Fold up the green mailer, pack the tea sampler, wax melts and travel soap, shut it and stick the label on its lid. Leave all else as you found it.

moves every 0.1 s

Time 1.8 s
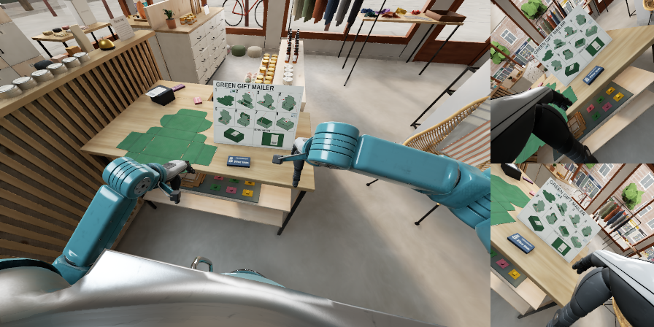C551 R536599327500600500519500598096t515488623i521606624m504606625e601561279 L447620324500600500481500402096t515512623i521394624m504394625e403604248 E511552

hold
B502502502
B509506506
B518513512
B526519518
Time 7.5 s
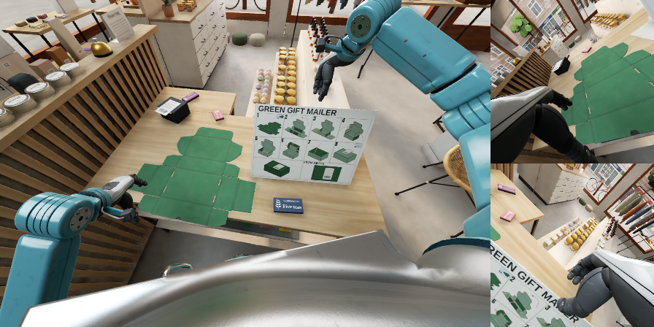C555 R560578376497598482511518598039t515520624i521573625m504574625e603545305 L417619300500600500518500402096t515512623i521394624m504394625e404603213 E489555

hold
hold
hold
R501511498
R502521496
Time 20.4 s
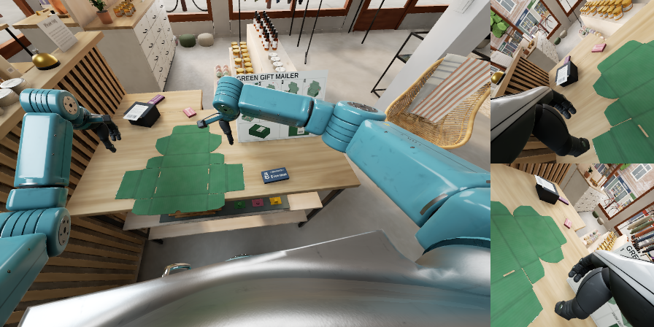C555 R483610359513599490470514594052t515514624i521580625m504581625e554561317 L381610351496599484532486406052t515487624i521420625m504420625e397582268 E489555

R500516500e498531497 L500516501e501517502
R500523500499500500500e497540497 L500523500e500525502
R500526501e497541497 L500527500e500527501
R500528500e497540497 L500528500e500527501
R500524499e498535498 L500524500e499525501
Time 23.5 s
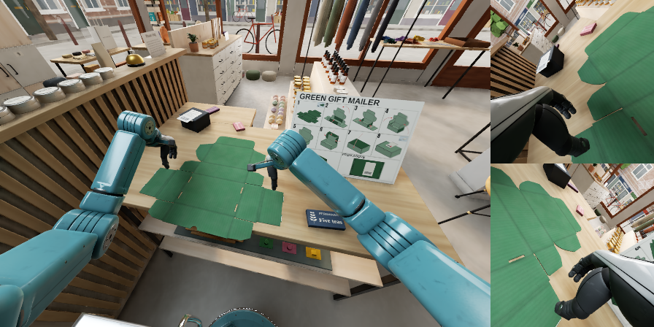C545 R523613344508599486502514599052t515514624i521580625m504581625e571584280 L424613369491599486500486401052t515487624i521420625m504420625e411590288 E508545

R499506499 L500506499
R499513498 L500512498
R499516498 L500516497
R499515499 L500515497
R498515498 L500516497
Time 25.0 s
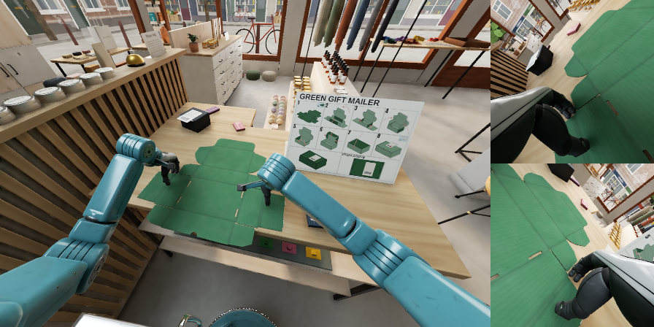C545 R518622333507599486510513599053t515514624i521582625m504581625e569592274 L426622356490599488493487401053t515487624i521418625m504420625e408598276 E508545

R507503479498507500500e514499498 L506503476498508500500i500503500
R509503479498507500500e516497499 L508503476498507500500i500503500
R510503480498507499500i500496500e515497498 L508503477499507500500i500503500
R509503482498506499500i499496500e511500497 L508503479499506500500i500503500
R508503485498504499500 L506503483498505500500
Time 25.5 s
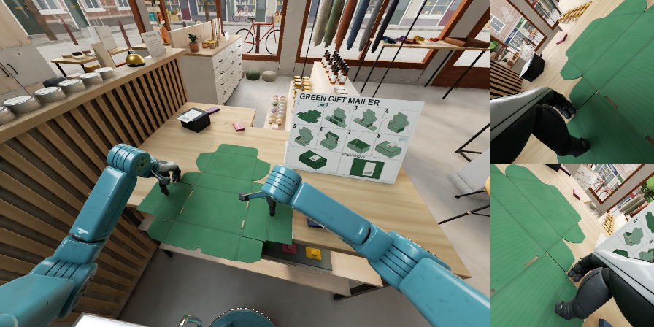C545 R522621324505599486521513597052t515513624i522580626m504581625e576591273 L430622345489599490482488402052t515487624i521420625m504420625e404601267 E508545

R505503491 L504503490
R503503496498501500500i499497499
Ri499498499 L501503498i501502500
hold
Li501502501
Li501502501
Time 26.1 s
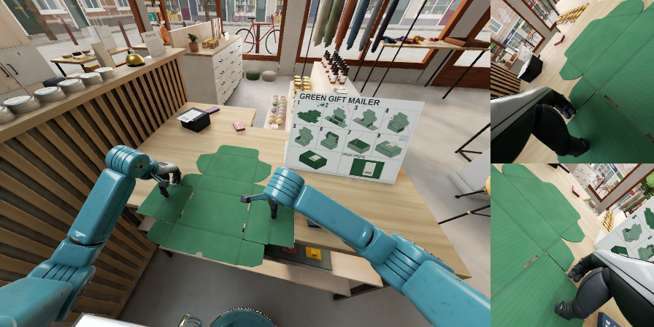C545 R523622322505599485522514597051t515513624i521578625m504581625e577592272 L430621343489599489480487403052t515487624i521420626m504420625e404601266 E508545

R502495501500499500500i500500501 L502496498499502500500
R503483503500497500500i500501501 L504483497499504500500
R506478506502493502500 L507478494500508500500i501501500
R509486508504487503500i500501500 L511486487500513499500i500499499
R512496509504483504500 L515496481500517499500i499498499
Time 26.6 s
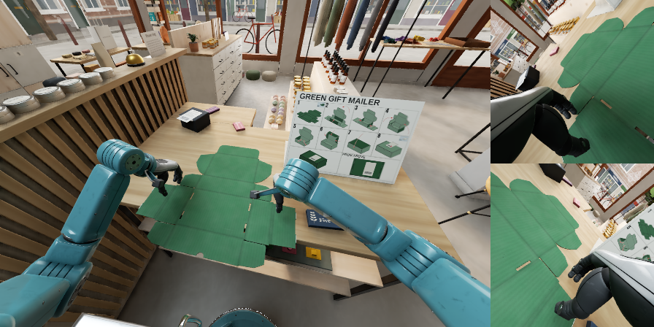C545 R526615325504599489508510599052t515513624i521579626m504581625e581589273 L434615339488599491466487407051t515487624i522422625m504420625e402600267 E508545

R513500509505482504500 L516500479501518498500
R513502509505482505500i500501500 L516501479501518498500
R513502508505483505500 L515501479501518498500
R513502509505483505500 L515501480501518498500
R513502509506482505500 L515502480501518498500
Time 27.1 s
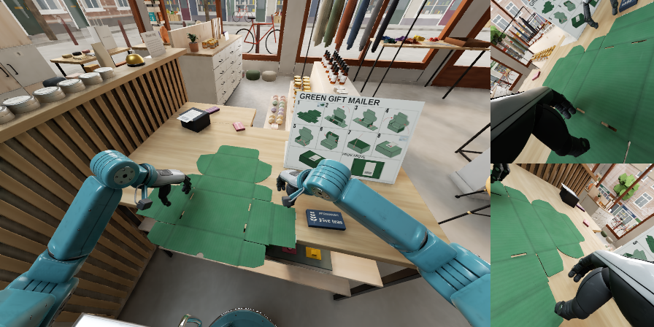C545 R532616330498600499476501597052t515513624i521580626m504581625e595587266 L442615328489599497437491423052t515487624i521420625m504420625e399601260 E508545

R513502509506482505500e524490487 L515502480501518498500
R513501509505483504500 L515502479501518498500
R513501509505483504500 L515501480501518498500
R513502509505483505500 L515502480500518498500e498501494
R513503509505482505500 L515501480500518498500e499501495
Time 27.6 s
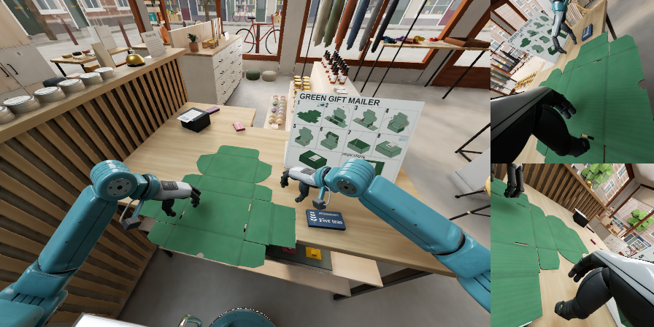C545 R538617334490599505449490586052t515513624i521580626m504581625e606582260 L450616319492600502417494444052t515487624i521420625m504420625e396600256 E508545

R513502509505482505500 L516501479501518498500e499500495
R513502509506482505500 L515501480501518498500e498499495
R513502510506483504500 L515502480501518498500e498500497
R513502510505483504500 L515502480501518498500e499500498
R513502510505482504500 L515502480501519499500e500500499
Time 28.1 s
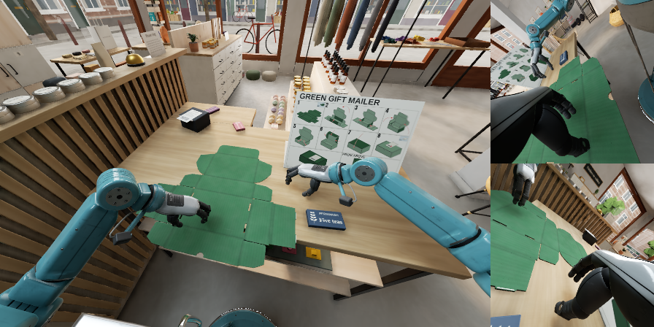C545 R545618340479597510425477562052t515513624i521580626m504581625e609579259 L459617307497600506403498478052t515487624i521420625m504420625e395601253 E508545

R513501510506482505500 L515501480501518499500
R512502510506482505500 L515501480501518498500
R512503510505482504500 L515501480501518498500
R512502510505482504500 L515501480501518498500
R510501507505486503500 L511501484500514498500
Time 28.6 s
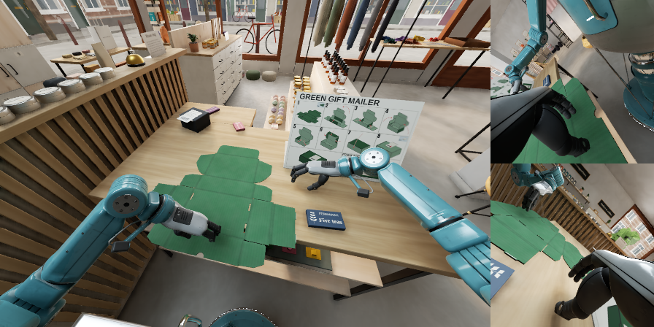C545 R551619345467594510412465532052t515513624i521580626m504581625e603580265 L466618296502600509401501510052t515487624i521420625m504420625e396601254 E508545

R505500503503493502500 L506501492500507499500
hold
L500500500
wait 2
Rt516506501i501510499m500504501
Rt542529493i502532494m499520502
